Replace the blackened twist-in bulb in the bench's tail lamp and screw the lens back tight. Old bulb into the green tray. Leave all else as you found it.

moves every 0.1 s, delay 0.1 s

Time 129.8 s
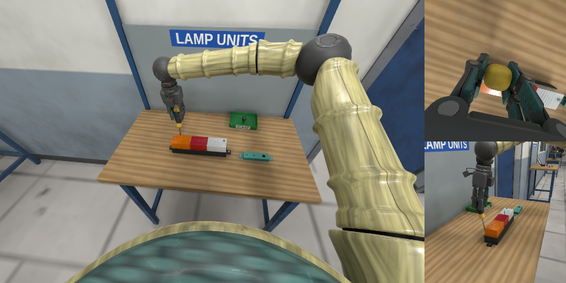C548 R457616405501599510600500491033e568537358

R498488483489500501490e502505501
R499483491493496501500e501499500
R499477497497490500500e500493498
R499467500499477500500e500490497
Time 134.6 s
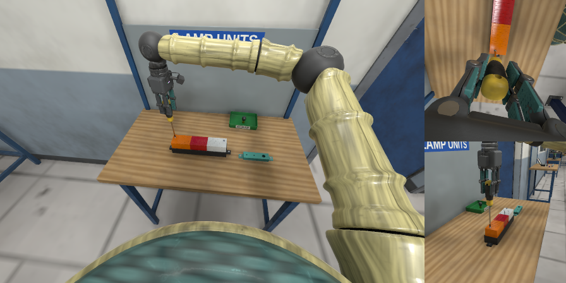C548 R452598394499600500455500411032e568543359

R499504499499550500500e498491498
R499504499499550500500e498491498
R499504499499550500500e498491498
R499504499499550500500e497489497
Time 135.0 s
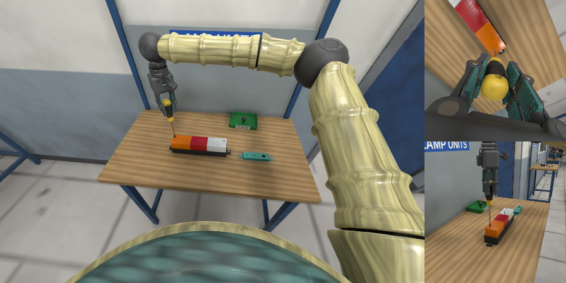C548 R452598394499600500406500466032e568538358

R499504499499550500500e497490497
R499504500499550500500e497490497
R499504500499550500500e497489497
R499504500500550500500e497488496
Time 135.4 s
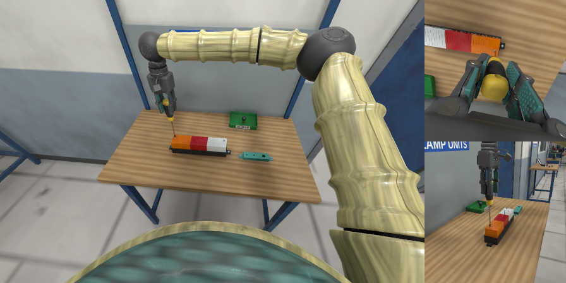C548 R452598394499600500405500531032e567533357

R499503500500550500500e496487496
R499503500500546500500
R499503500500529500500e498492497
hold
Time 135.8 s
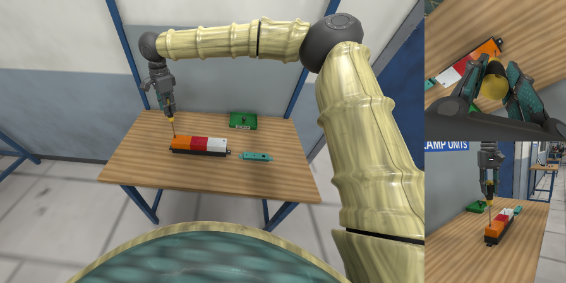C548 R452598394500600500448500586032e566526355

R500503500500502500500
hold
hold
R500498500500501500500
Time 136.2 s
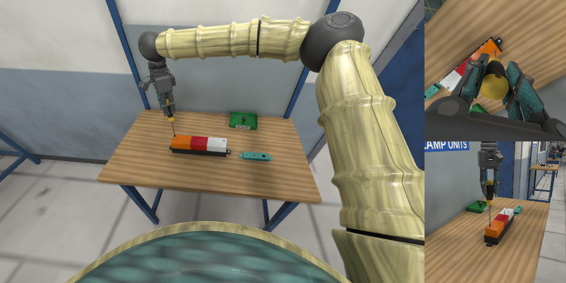C548 R452597394500600500450500587032e566526354

R500494500500498500500
R500494499500479500500e502504502
R500497498500460500500e503513505
R500500499500451500500e503517506
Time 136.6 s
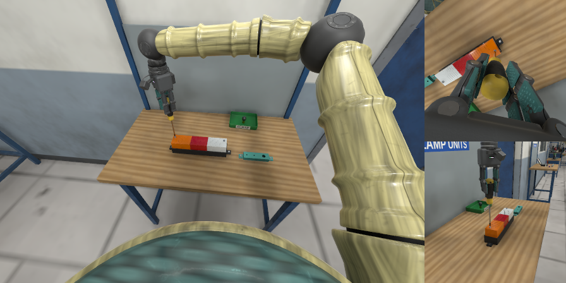C548 R452596394499600500426500567032e567529355

R500501500500449499500e502515505
R499500499500449499500e501513504
R499499499500449500500e501514504
R500500499500449500500e502514504
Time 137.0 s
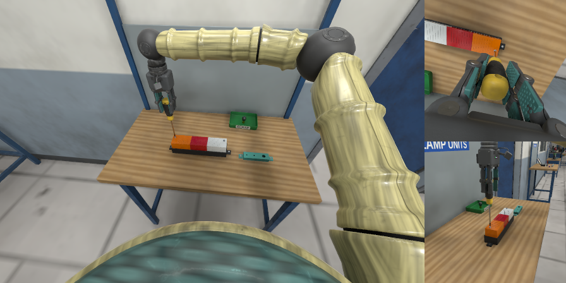C548 R452596393500600500400500496032e568535357

R501500500500449500500e501513504
R500500499500449499500e502512503
R500500499500449499500e500512503
R500500500500449499500e500511503
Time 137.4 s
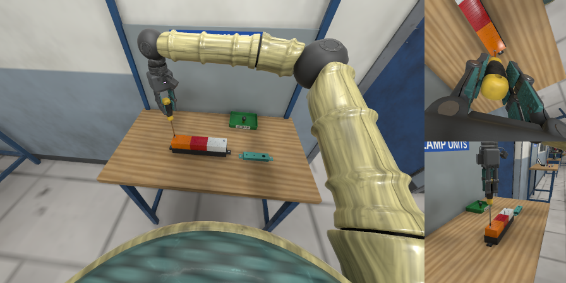C548 R452596393500600500432500427032e568540359

R500500500500449500500e500511503
R500500500500449500500e501510502
R500500500500449500500e500509502
R500500500500449499500e500509502
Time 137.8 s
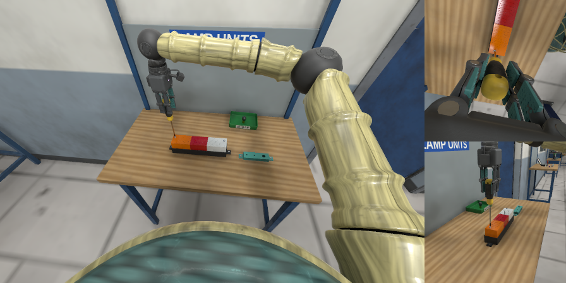C548 R452596393500600500503500400032e568545360

R500500500500449499500e499509502
R500500500499449499500e499510502
R500499500499450500500
R500500500500449500500e501506501
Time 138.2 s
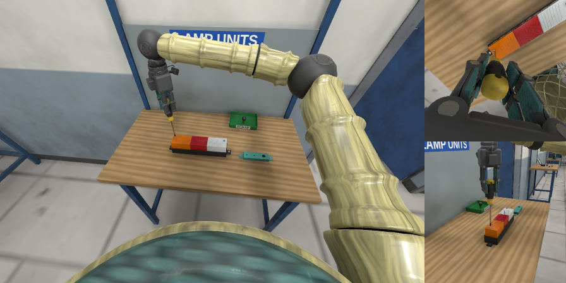C548 R452596394500600499572499431032e568549360

R500500500500449500500e499510502
R499500501500449500500e498510502
R499499501500449500500e500507501
R500500500500449500500e500506501
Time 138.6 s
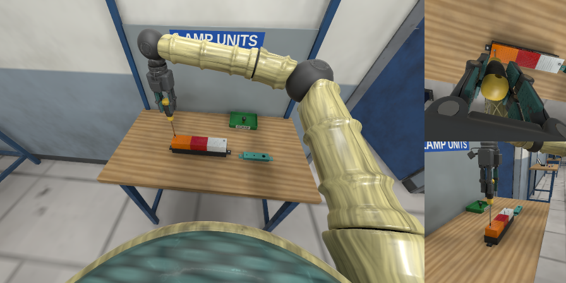C548 R452596394500600500600500502032e568553361

R500500499500449499500e499506501
R499500500500450499500
R499504500500479500500e499505501
R500509500500520501500e501506501
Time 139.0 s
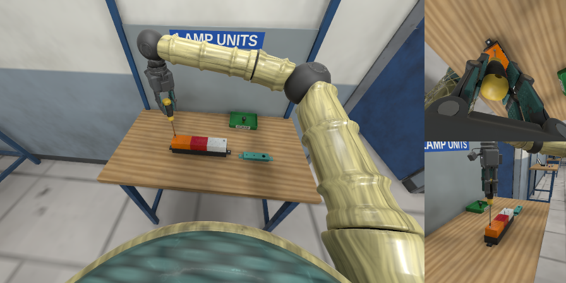C548 R452597394500600500582499557032e568555361

R501508500500543501500e502501500
R501505500500549500500e502496499
R500505499500550499500e500495499
R500505499500551499500e500495499
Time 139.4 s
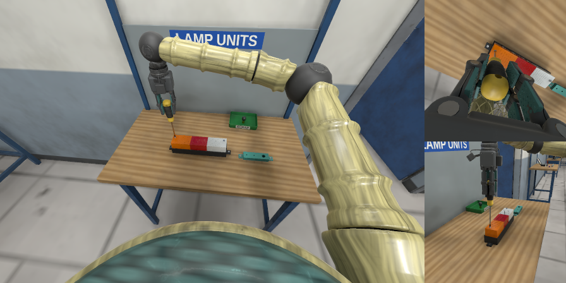C548 R452598394499600500600501501032e568554362

R500505500500550499500e499494499
R501505500499550500500e500494499
R500505500499550500500e500495499
R500505499500550499500e500495499
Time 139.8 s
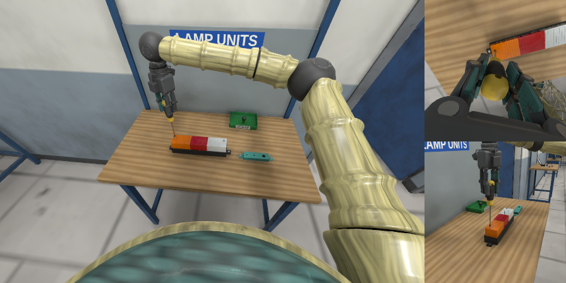C548 R452597394499600500567501425032e569550361

R500505499500550499500e499493499
R500505500499550499500e499494499
R500505500499550500500e498494499
R500505500499550499500e497494499
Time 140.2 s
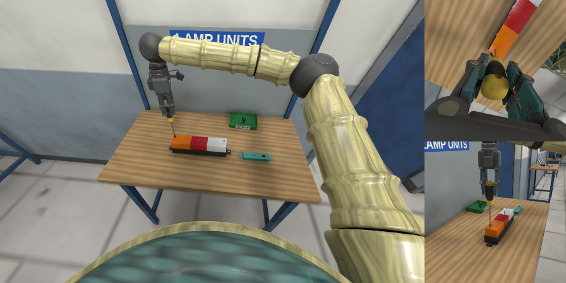C548 R452598394499600500498500400032e569547360

R500505499499551499500e497493499
R499505499499550500500e499491498
R500505499499550500500e499491498
R499505500499550500500e499492498
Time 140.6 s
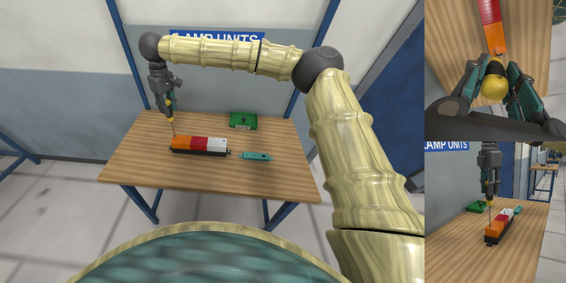C548 R452598394499600501436500423032e568543360

R499505500499550500500e498491498
R499505500499550500500e498492498
R499505500499550500500e498492498
R499505500499550500500e498489497
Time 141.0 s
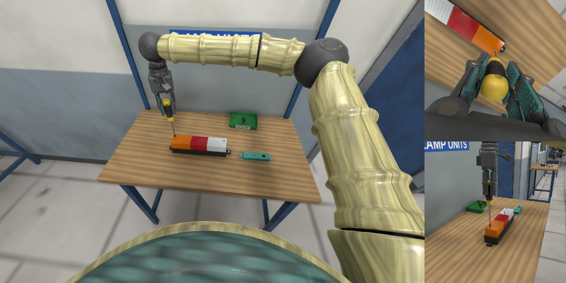C548 R452598394500600500400500497032e568538358

R499504500500550500500e499490497
R499504500500550500500e498490497
R500504500500550501500e497488497
R500504500500549501500e498487496
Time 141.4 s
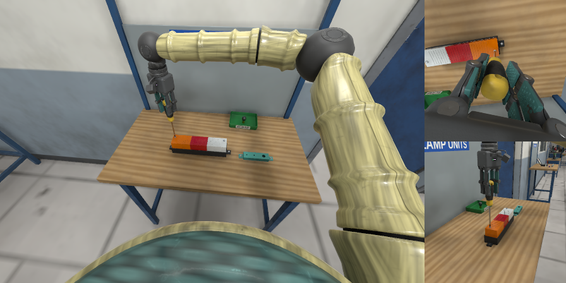C548 R452598394500600500426500567032e567532356

R500504500500535500500e498491497
R500504500500515500500
hold
R500504501
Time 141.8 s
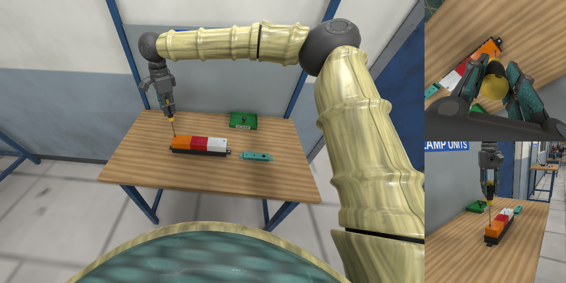C548 R452598394499600500450499586032e567529355

hold
R500500500500501500500
R500495500
R500494500500486500500e500501501
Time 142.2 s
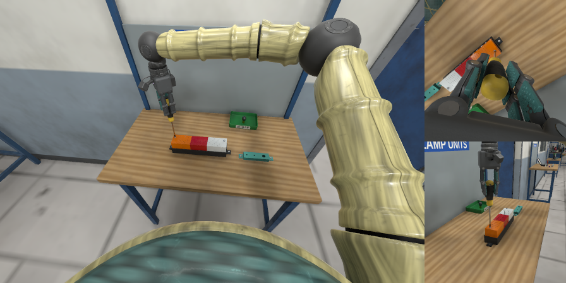C548 R452597394499600500450500587032e567529355

R500496499500465500500e501510504
R500499499500453499500e502515505
R500500500500449499500
R500500499500448500500e501513504
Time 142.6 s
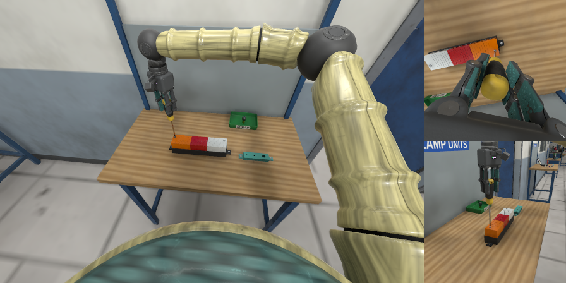C548 R452596394500600500408500539032e567534356

R500500498500449500500e503515504
R500500500500449499500e501515504
R500500500500450499500
R499500499500449500500e501512503
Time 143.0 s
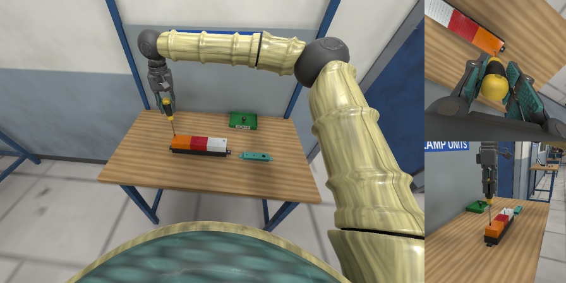C548 R452596393500600500407500464032e568539358

R500499499500449500500e502513503
R501501500500449499500e500512503
R501500501500449499500e500509502
R500500500500449499500e500510502
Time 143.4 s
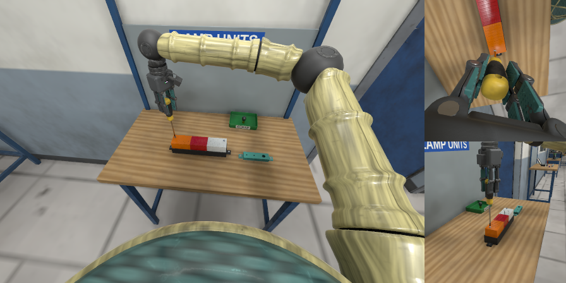C548 R452596393500600500460500409032e568544359

R500500500500449500500e500510502
R500500500500449500500e500509502
R500500500500449499500e498508502
R500500500500449499500e498508502
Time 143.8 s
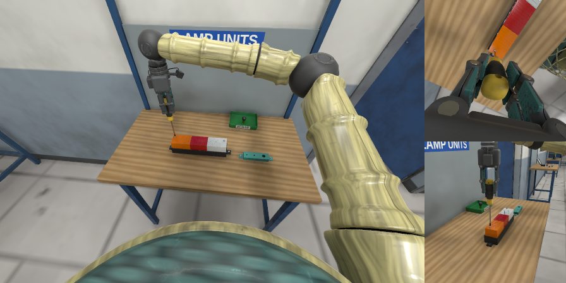C548 R452596394500600500536500407032e568549360

R500500500500449500500e499508502
R500499500499449500500e500507501
R500499500500450500500e500506501
R499500500500449500500e500507501
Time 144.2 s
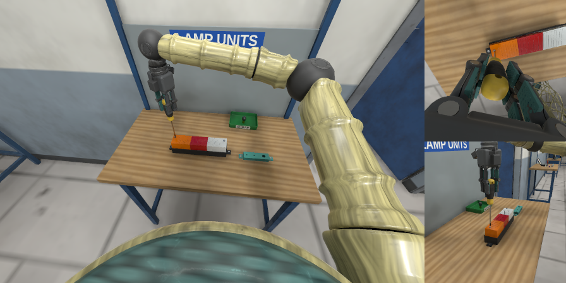C548 R452596394500600500591500458032e568552361

R499500500500449499500e499507501
R499500500500449499500e498506501
R499499500500449500500e499505501
R500500500500449500500e500506501
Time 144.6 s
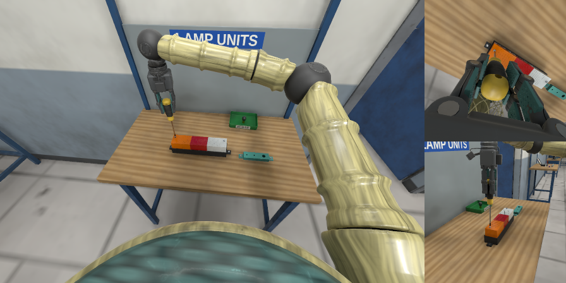C548 R452596394500600500594500534032e568555361

R500503500500468500500
R500508500500509500500e499504501
R500509500500538500500e501501500
R501506500500548500500e500498500
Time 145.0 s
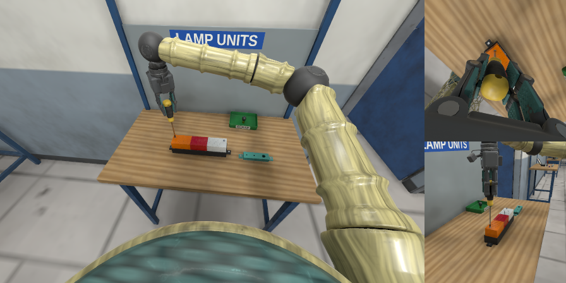C548 R452598394500600500594500534032e568556362

R501506500500550500500e502496499
R500506500500550500500e501495499
R500506500500550499500e498498500
R500506499500550499500e498498500
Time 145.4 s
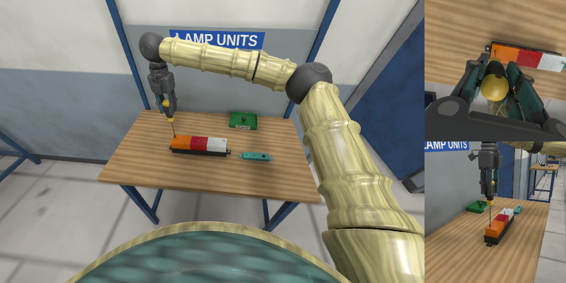C548 R452598394500600500592500461032e568554362

R500506500500550500500e501495499
R500506500500551500500e500494499
R500505500499550500500e500494499
R500505500500550499500e499494499
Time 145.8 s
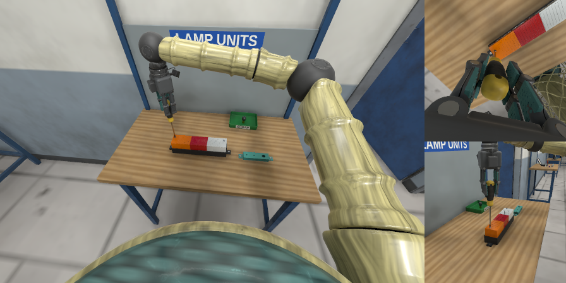C548 R452598394499600500540500408032e568551361

R500505499500550499500e499495499
R500505499500550500500e499493499
R500505500499551500500e499493499
R500505500499550500500e498493499
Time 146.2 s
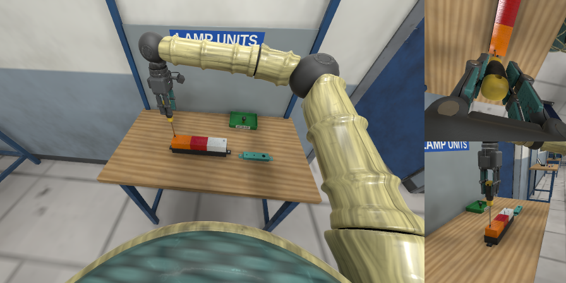C548 R452598394499600500466500406032e569547360

R499505500499550499500e497494499
R499505500499550499500e497494499
R500505500499550500500e499491498
R500505500499550500500e499491498
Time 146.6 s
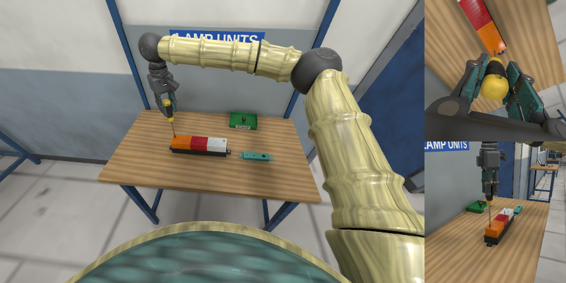C548 R452598394499600500411500455032e569543359

R500505499499551500500e498491498
R499505500499551500500e498491498
R499505500499550500500e498491498
R499505500499550500500e497491498
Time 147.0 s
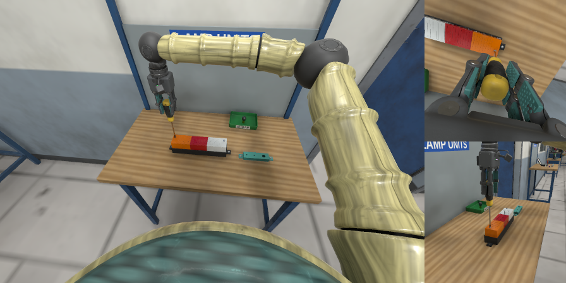C548 R452598394499600500404499529032e568538358

R500505500500550500500e498490497
R500505500500550500500e498489497
R500505500500541500500e497489497
R500505501499521500500e498495499
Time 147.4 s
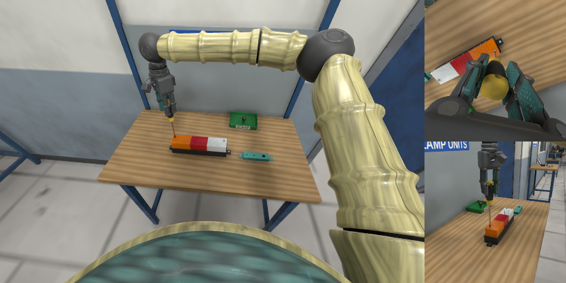C548 R452598394499600501445499584032e567533357

Re499500500
hold
hold
R500498499500501500500
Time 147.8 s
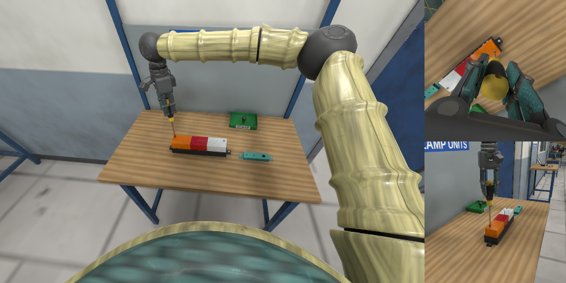C548 R452598394499600500450499586032e567532357

R500492500500498499500
R500491500500480499500e500504501
R499495499500460500500e502513504
R500500499500451500500e502515505
